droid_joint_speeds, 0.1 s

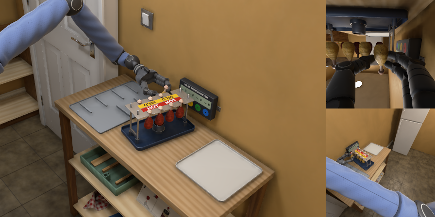R joints -59 140 -29 81 -84 19 153, 298 -1029 127, -86 -49 -15, 48 -87 6, 27, tips 0 -26 176, 15 26 178, -15 21 178. Torso joints 578. Base. Camera -1177 -783 1103, 80 -14 -58, -12 -99 6

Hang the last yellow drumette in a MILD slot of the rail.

[-0.09, 0.06, -0.13, -0.04, 0.13, 0.19, -0.05, 0.92, 0.000, 0.000, 0.000, 0.000, 0.000, 0.000, 0.000, 0.000, 0.000, 0.000, 0.000, 0.000, 0.00]
